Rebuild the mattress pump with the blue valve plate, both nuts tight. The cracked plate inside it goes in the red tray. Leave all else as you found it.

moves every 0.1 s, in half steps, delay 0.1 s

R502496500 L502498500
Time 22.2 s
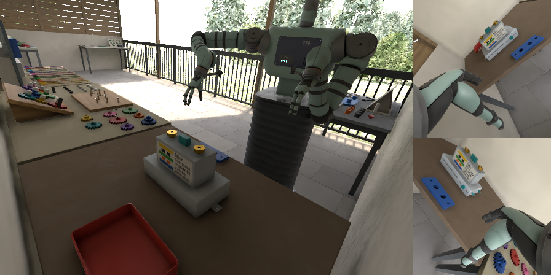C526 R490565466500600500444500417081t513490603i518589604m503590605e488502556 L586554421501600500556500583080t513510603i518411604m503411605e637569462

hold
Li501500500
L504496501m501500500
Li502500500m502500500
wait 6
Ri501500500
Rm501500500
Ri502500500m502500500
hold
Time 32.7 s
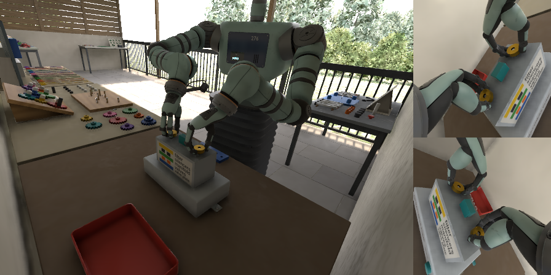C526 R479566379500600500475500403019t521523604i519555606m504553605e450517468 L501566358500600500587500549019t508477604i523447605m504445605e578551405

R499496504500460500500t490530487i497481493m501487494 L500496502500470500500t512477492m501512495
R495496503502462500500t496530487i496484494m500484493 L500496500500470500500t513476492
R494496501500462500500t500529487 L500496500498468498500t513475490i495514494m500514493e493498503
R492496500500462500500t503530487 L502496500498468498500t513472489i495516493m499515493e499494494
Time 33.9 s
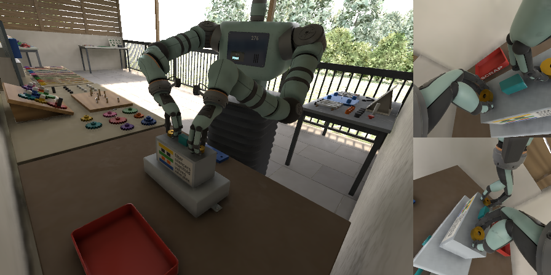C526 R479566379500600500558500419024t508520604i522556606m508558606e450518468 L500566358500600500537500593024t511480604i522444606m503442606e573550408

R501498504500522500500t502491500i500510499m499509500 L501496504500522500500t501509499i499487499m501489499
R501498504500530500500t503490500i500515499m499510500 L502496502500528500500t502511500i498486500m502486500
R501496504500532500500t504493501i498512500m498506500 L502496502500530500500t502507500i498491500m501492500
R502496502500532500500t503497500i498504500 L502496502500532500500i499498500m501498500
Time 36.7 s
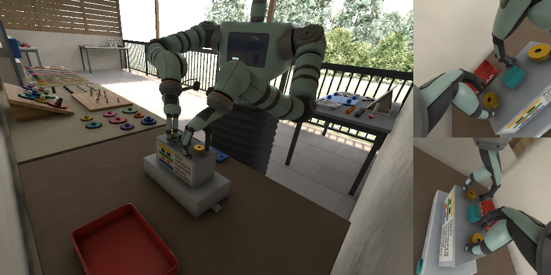C526 R480565376500600500506500400048t517507605i520569605m506568606e449515468 L499565355500600500572500569047t508492604i520432605m505432605e579547401

R501494516t498503500 L512494513t502498500
R502496509t499503500 Lt501497500
L502496502
hold
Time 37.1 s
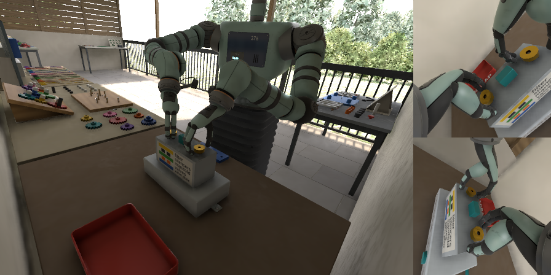C526 R479565379500600500506500400046t513509605i520569605m506568606e447515470 L501565358500600500572500570046t513491604i520432605m505432605e581548401

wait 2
L502496502
hold
R502498500
hold
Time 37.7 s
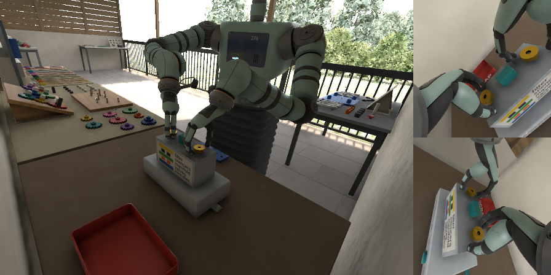C526 R479565379500600500506500400046t513510605i520569605m506568606e447515470 L501565358500600500572500570045t513490604i520432605m505432605e581548401

R502496500
hold
hold
hold
R493498484 L482498496
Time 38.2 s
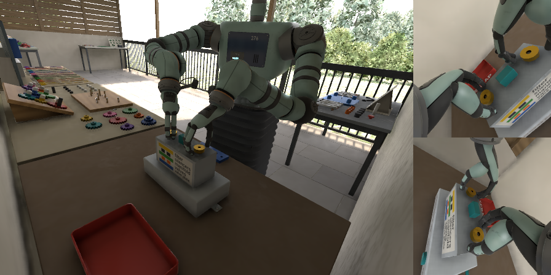C526 R479565379500600500506500400046t513510605i520569605m506568606e447515470 L501565358500600500572500570045t513490604i520432605m505432605e581548401

R487500466 L464500488
R489500467 L466500488
R493498474 L475498491t500496500
R501498476t500509500 L483496484t499493500
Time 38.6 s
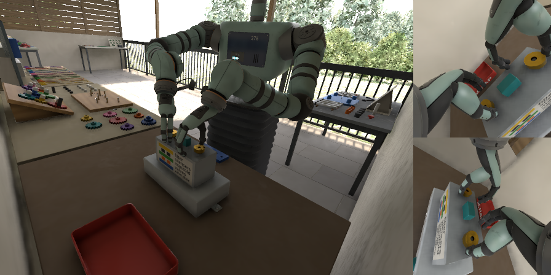C526 R477565374500600500506500400052t513503604i520569605m506568606e451515466 L495565356500600500572500570050t513495604i520432605m505432605e576545400

R509498477t501511500 L491496477t498491500
R518498481t504513500 L499496475t497490500
R525498487t507513500 L511498476t494491500
R531496499t509511500 L522498482t493494500
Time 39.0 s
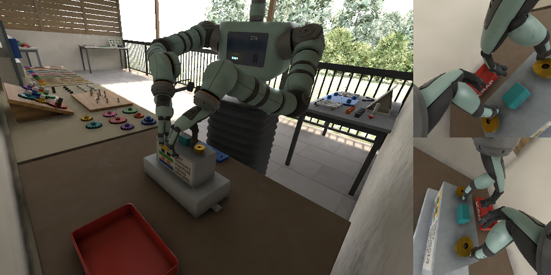C526 R477565370500600500507500400049t506507604i520569605m506568606e455514463 L491565353500600500572500570046t518490604i520432605m505432605e573542399

R530496511t511506500 L529498490t491498500
R524498520t511499501 L531498501t492503500
R515498526t509494501 L528498510500502500500t493507500
R502498529t505490502 L520498519t496512501
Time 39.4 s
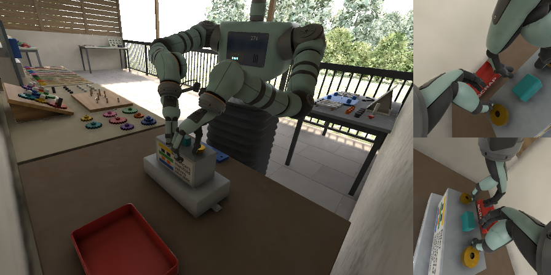C526 R482565370500600500507500400033t514522603i520569605m506568606e455514463 L495565350500600500572500570033t512478604i520432605m505432605e576542398

R492498529t502488502 L513496525t499514501
R485498523t498487501 L502496527t502514501
R476498515t495488501 L494496525t505511500
R474498505t494491500 L485498521t508508500
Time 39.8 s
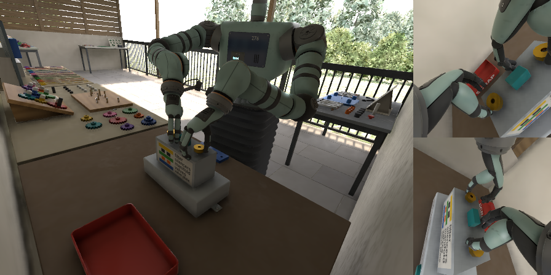C526 R482565374500600500507500400041t521515605i520569605m506568606e451515466 L499565353500600500572500569044t505488604i520432605m505432605e579545400

R476498497t492494500 L479498514t509503500
R482498488t491499500 L477498503t508499501
R490498481t490504500 L479496495t505496501
R499498477t491508500 L485498486t504493500
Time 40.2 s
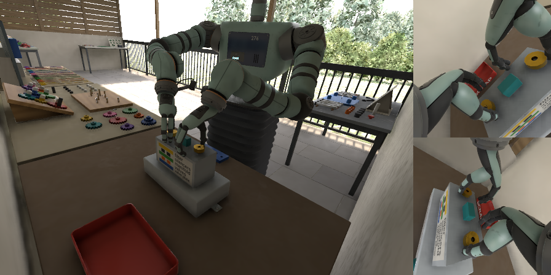C526 R477565374500600500506500400055t517500604i520569605m506568606e451515466 L495565356500600500572500569053t512498604i520432605m505432605e576544400

R507496477t494512500 L490498481t502491500
R518496483t499514500 L498496479t499489500
R523496491t504514500 L509496477t496489500
R527496500t508512500 L518496481t493491500
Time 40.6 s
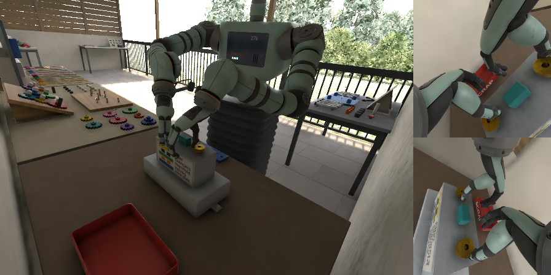C526 R477565369500600500506500400051t503505603i520569605m506568606e455514463 L492565353500600500572500569050t520494604i520432605m505432605e573542399

R529496508t511508501 L527498489t492494500
R525498518t513503501 L531498499t490499500
R517498526t513496502 L531498509t489505500
R508500528t512490502 L527500518t489511501
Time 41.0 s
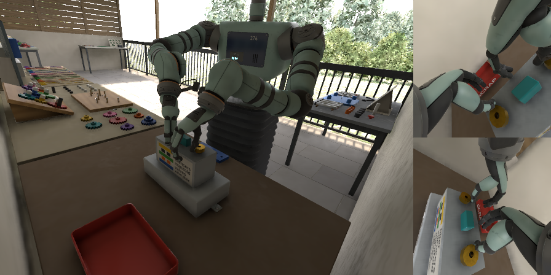C526 R481565370500600500507500400032t507524602i520569605m506568606e455514463 L495565350500600500572500570033t518477603i520432605m505432605e575542398

R496500530t508485502 L519500525t493516502
R484500525t503483502 L506498528t498518502
R476498517t498483501 L494498527t502516501
R474498505t496486501 L483498521t505511500
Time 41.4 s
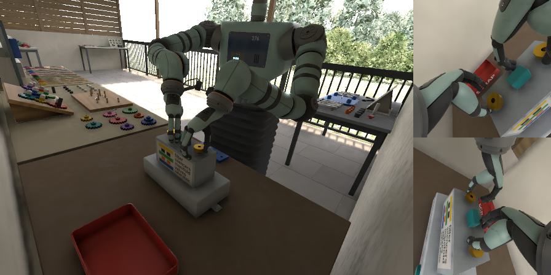C526 R482565374500600500507500400039t522517604i520569605m506568606e451515466 L499565353500600500572500569042t504486604i520432605m505432605e579545400

R477498495t495490500 L479498514t508506500
R482498488t494496500 L479498504t507501500
R490498481t492502500 L479496495t507497501
R498498479t491506500 L485496486t504494501
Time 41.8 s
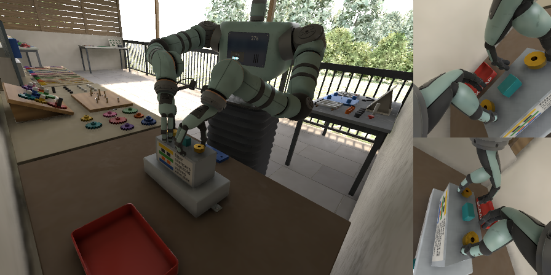C526 R477565374500600500506500400056t521499604i520569605m506568606e451515466 L495565356500600500572500569054t511499604i520432605m505432605e576545400

R507498479t490511500 L490498479t502492500
R519498480t494514500 L499498477t500489500
R526496485t500515500 L509498477t497488500
R529496496t506514501e508494492 L519498480t494489500
